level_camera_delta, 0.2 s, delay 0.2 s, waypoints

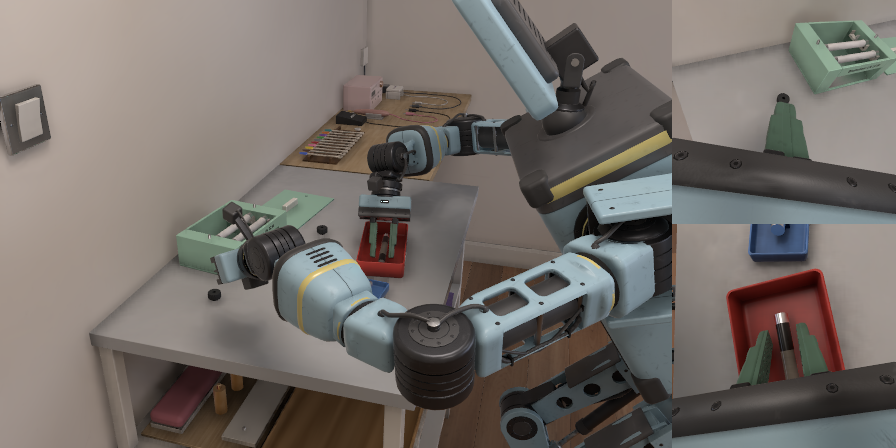R 97 656 1244, -8 83 -56, -99 1 15, 28. L -192 563 1016, -49 51 71, 82 0 57, 0. Base. Camera 683, 0 43 90, 100 0 0

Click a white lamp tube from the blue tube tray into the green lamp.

R480450450500500500504 L499500499501500500500 B501500500
